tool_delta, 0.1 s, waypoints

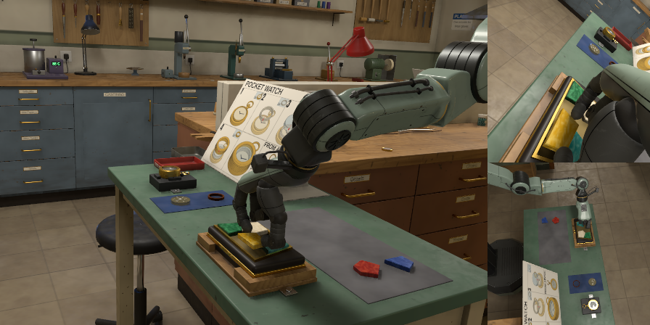R 44 343 780, 0 100 0, -49 0 87, 27, tips 22 25 129, 22 87 131, 8 54 75, -13 52 67. Base. Camera 404, 1 26 97, 100 -6 0

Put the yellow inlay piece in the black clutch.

R498500510500500500485t500506498i501491497m500499501r500500500 B501500501
